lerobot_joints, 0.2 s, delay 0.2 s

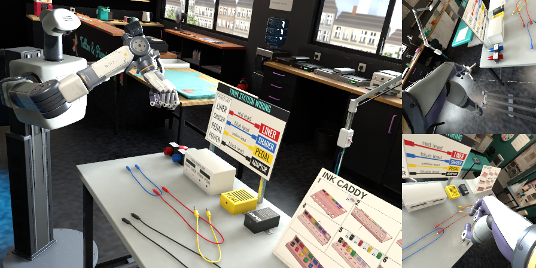R joints 101 28 -67 84 66 -97 50, 633 -119 327, 0 0 -100, 100 0 0, 10, tips 17 29 106, 17 65 107, 6 43 74, -10 40 66, -22 39 60. L joints 97 98 -40 135 107 -101 41, 299 360 322, 0 0 -100, -100 0 0, 96, tips 15 12 123, 21 -106 124, 4 -106 125, -13 -107 122, -28 -104 102. Torso joints 682. Base. Camera 1199 -1245 726, -33 88 -35, 92 38 11
{"right_j1.pos": 100.6, "right_j2.pos": 27.7, "right_j3.pos": -67.0, "right_j4.pos": 83.9, "right_j5.pos": 65.8, "right_j6.pos": -96.9, "right_j7.pos": 50.0, "right_grip.pos": 11, "right_thumb_x.pos": 17.2, "right_thumb_y.pos": 29.1, "right_thumb_z.pos": 106.0, "right_index_x.pos": 17.5, "right_index_y.pos": 65.2, "right_index_z.pos": 107.4, "right_middle_x.pos": 6.4, "right_middle_y.pos": 43.4, "right_middle_z.pos": 74.3, "right_ring_x.pos": -9.9, "right_ring_y.pos": 40.1, "right_ring_z.pos": 66.1, "right_little_x.pos": -21.6, "right_little_y.pos": 39.4, "right_little_z.pos": 59.9, "left_j1.pos": 96.7, "left_j2.pos": 97.9, "left_j3.pos": -40.2, "left_j4.pos": 135.0, "left_j5.pos": 106.9, "left_j6.pos": -100.8, "left_j7.pos": 40.5, "left_grip.pos": 100, "left_thumb_x.pos": 15.1, "left_thumb_y.pos": 12.0, "left_thumb_z.pos": 123.1, "left_index_x.pos": 21.1, "left_index_y.pos": -105.7, "left_index_z.pos": 124.2, "left_middle_x.pos": 4.0, "left_middle_y.pos": -106.2, "left_middle_z.pos": 125.3, "left_ring_x.pos": -12.5, "left_ring_y.pos": -106.9, "left_ring_z.pos": 121.5, "left_little_x.pos": -28.1, "left_little_y.pos": -104.4, "left_little_z.pos": 102.2, "t1.pos": 681.7, "forward.pos": 0.0, "left.pos": 0.0, "turn_left.pos": 0.0}

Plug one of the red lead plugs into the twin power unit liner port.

{"right_j1.pos": 100.5, "right_j2.pos": 27.7, "right_j3.pos": -67.0, "right_j4.pos": 83.8, "right_j5.pos": 65.7, "right_j6.pos": -96.7, "right_j7.pos": 50.0, "right_grip.pos": 11, "right_thumb_x.pos": 17.2, "right_thumb_y.pos": 28.9, "right_thumb_z.pos": 106.1, "right_index_x.pos": 17.2, "right_index_y.pos": 65.3, "right_index_z.pos": 107.5, "right_middle_x.pos": 6.4, "right_middle_y.pos": 43.4, "right_middle_z.pos": 74.4, "right_ring_x.pos": -9.9, "right_ring_y.pos": 40.1, "right_ring_z.pos": 66.1, "right_little_x.pos": -21.4, "right_little_y.pos": 39.5, "right_little_z.pos": 60.0, "left_j1.pos": 96.5, "left_j2.pos": 97.7, "left_j3.pos": -40.4, "left_j4.pos": 134.8, "left_j5.pos": 106.7, "left_j6.pos": -100.8, "left_j7.pos": 40.5, "left_grip.pos": 100, "left_thumb_x.pos": 15.1, "left_thumb_y.pos": 12.0, "left_thumb_z.pos": 123.1, "left_index_x.pos": 21.1, "left_index_y.pos": -105.7, "left_index_z.pos": 124.2, "left_middle_x.pos": 4.0, "left_middle_y.pos": -106.2, "left_middle_z.pos": 125.3, "left_ring_x.pos": -12.5, "left_ring_y.pos": -106.9, "left_ring_z.pos": 121.5, "left_little_x.pos": -28.1, "left_little_y.pos": -104.4, "left_little_z.pos": 102.2, "t1.pos": 681.7, "forward.pos": -33.2, "left.pos": -48.2, "turn_left.pos": 11.8}
